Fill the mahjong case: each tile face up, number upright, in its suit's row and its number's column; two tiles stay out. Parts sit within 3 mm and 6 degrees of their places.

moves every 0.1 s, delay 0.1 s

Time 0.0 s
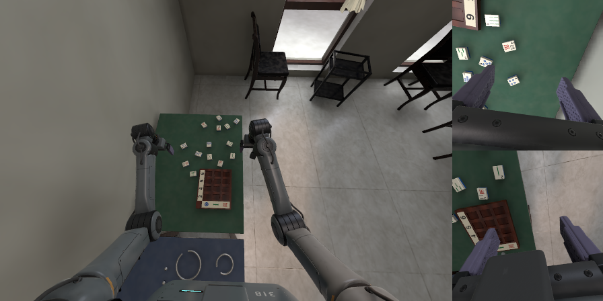C567 R532681328500600500600500497094e552642240 L413691329500600500400500503094e430644241 E502567

hold
B501501497
B502502490
B504504481
B506506471
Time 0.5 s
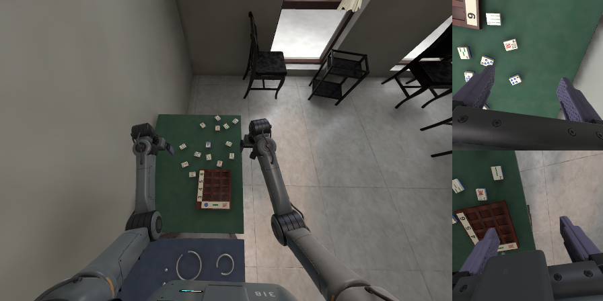C567 R534681327500600500600500495094e552642240 L415691331500600500400500505094e430644242 E502567

B508509462
B509511454
B511512446
B513513439
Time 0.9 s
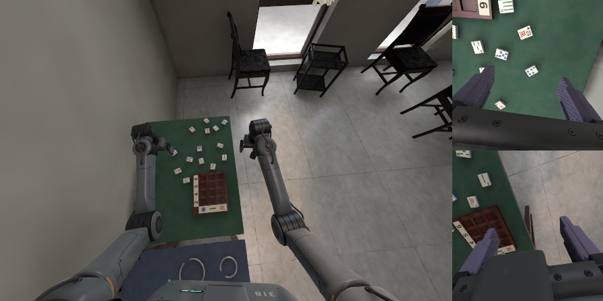C566 R539681329500600500600500492094e555642241 L421691336500600500400500508094e433644247 E502567

B514514433
B515515429
B516516425
B516517422
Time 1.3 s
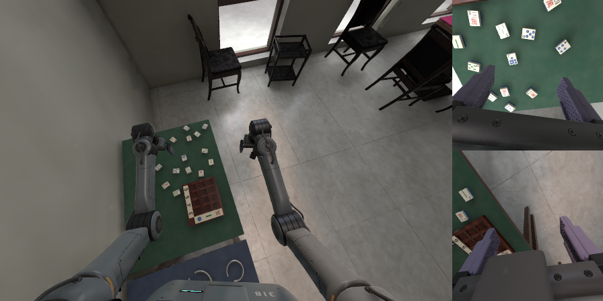C567 R538686329500600500600500491094e553647241 L419696337500600500400500509094e431649248 E502567

B516517421
B517516421
B517516421
B516516424
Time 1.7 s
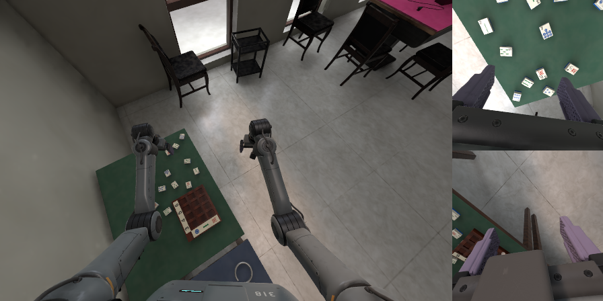C566 R537680331500600500600500491094e551642242 L418691339500600500400500509094e429643250 E502567

B515516427
B514515432
B513514437
B512512444
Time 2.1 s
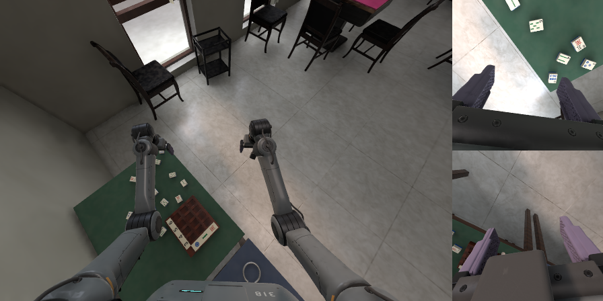C566 R538680330500600500600500495094e555641243 L419690334500600500400500505094e433643243 E502567

B510510451
B508509459
B507507468
B505505477
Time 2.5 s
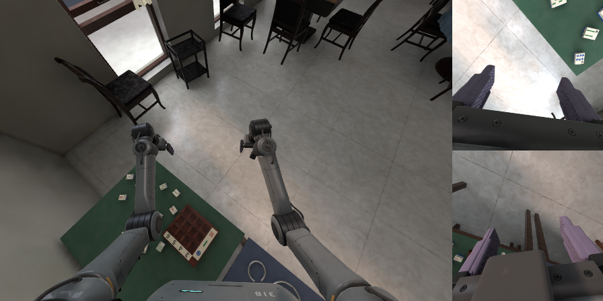C567 R533679329500600500600500496094e552641242 L414690331500600500400500504094e430643241 E502567

B502502487
hold
hold
hold
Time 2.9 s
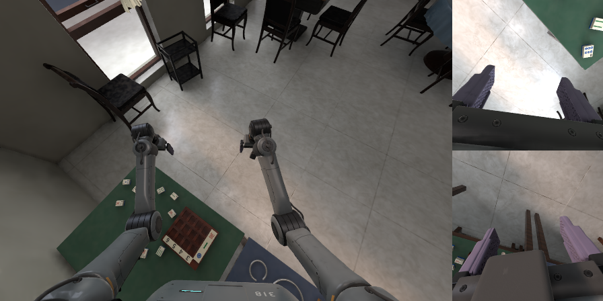C566 R533680329500600500600500497094e553641242 L414691330500600500400500503094e431643242 E502567

hold
hold
E504500
E521501
E551502
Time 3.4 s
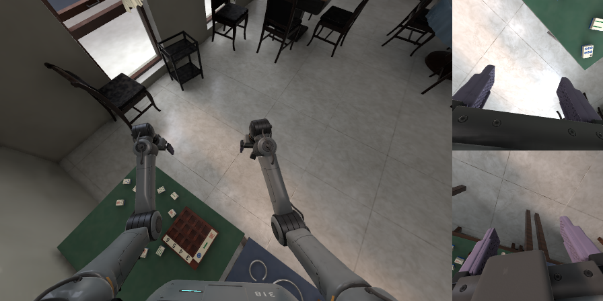C566 R533680329500600500600500496094e553641242 L414691331500600500400500503094e431643242 E502567

E585503
E614504
E632505
E636505
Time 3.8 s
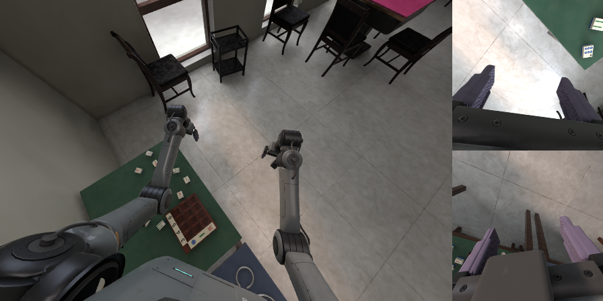C567 R562685314500600500594500466094e553646225 L449695353500600500406500534094e437648263 E528567

E627505
E605504
E572503
hold
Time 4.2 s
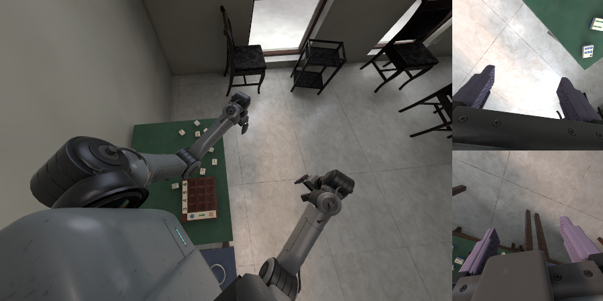C568 R590682268500600500562500421094e535643197 L515692360500600500438500579094e457645291 E554569

hold
hold
hold
hold
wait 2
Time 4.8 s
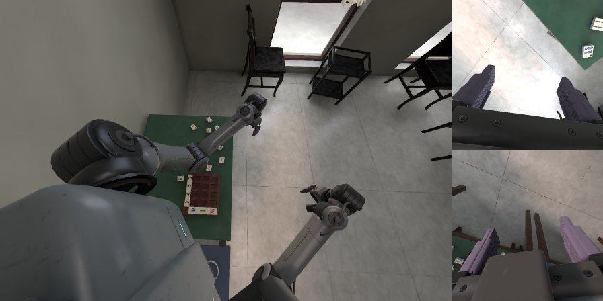C569 R593682255500600500550500414094e530643192 L531692357500600500449500586094e465645296 E559569

L495502503501504499460
L490504507501509499460
L483507511500513500460
L477510515500516500500
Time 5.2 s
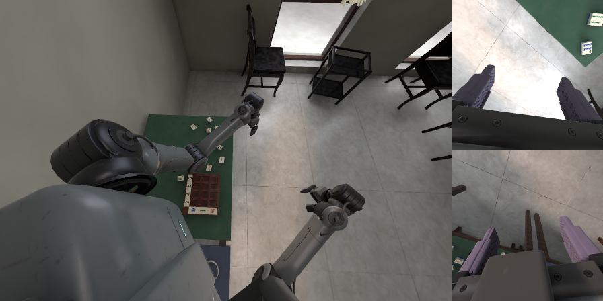C569 R593682255500600500550500414094e530643192 L527694360501600501460500592080e463645295 E559569

L472515518500517501471
L469518519500516501500
L469520521500516500500
L469522520500517500500
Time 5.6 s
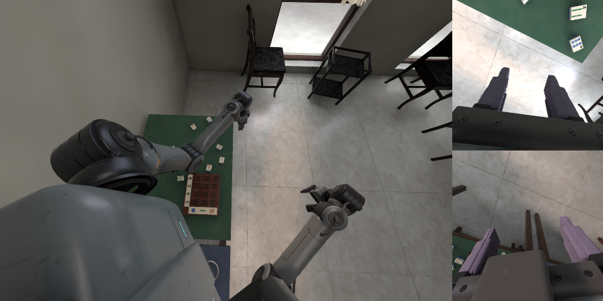C569 R593682255500600500550500414094e530643192 L516700367500600500482500598054e460646296 E559569

L468523520500517500500
L468523520500516500500
L469523520500516500500
L469522520500517500500
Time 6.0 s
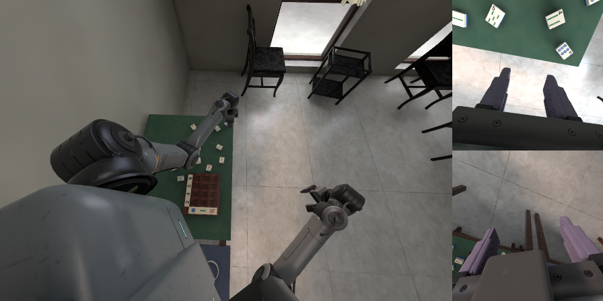C569 R593682255500600500550500414094e530643192 L500712377500600500511500599051e455646300 E559569

L469520520500517500500
L469518520501516500500
L472515518501516500500
L476513515500517500500
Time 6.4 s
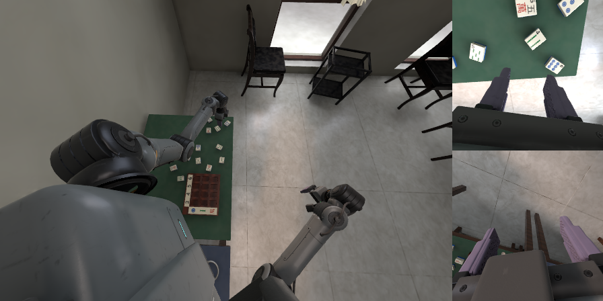C569 R593682255500600500550500414094e530643192 L488719385500600500533500595051e450644306 E559569

L483508512500517500500
L489504508500517500500
L495503503500522500500
L499501501500528500500
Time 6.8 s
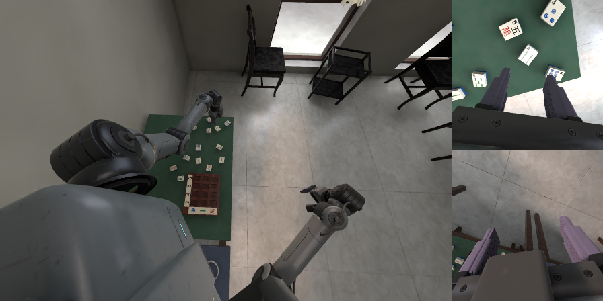C569 R593682255500600500550500414094e530643192 L482722389500600500557500582051e446641313 E559569

L500500500500528500500
L500500500500523500500
L500500500500514500500
hold
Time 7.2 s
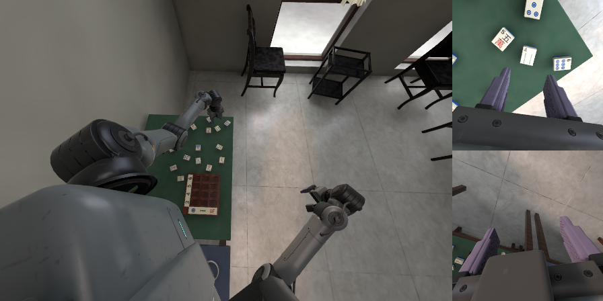C569 R593682255500600500550500414094e530643192 L482723389500600500584500555051e444639317 E559569

hold
hold
R500502500 L500502499e501504497
R500508500e500508500 L500508500e501510497
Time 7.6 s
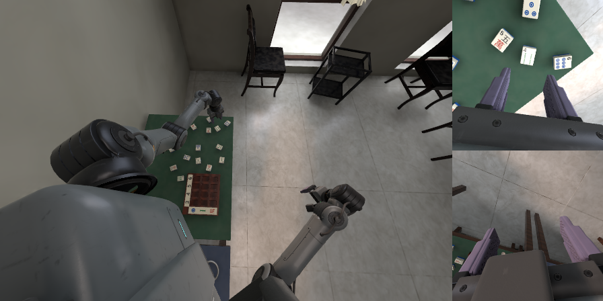C569 R593682255500600500550500414094e530643192 L482723389500600500585500553051e444639317 E559569

R500516500e500516500 L500516499e500517499
R500522500e500521500 L500522500e499521500
R500526500e499522500 L499526500e500521501
R500524500e499521499 L500525500e500520501
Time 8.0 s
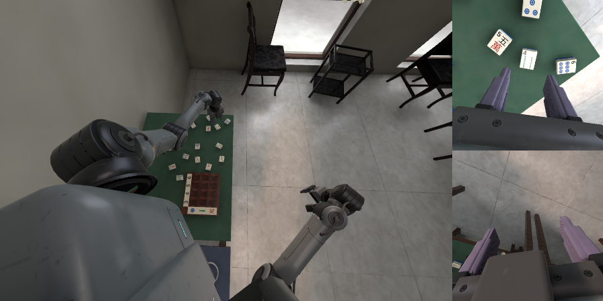C568 R594681261500600500551500414094e531640198 L482722395500600500584500554051e444637322 E559569

R500521500e500521499 L500521501e500520500
R500520500e500521500 L500520501e499521500
R500521500e500521500 L500521500e499521500
R500519500e500521500 L500519500e500522499
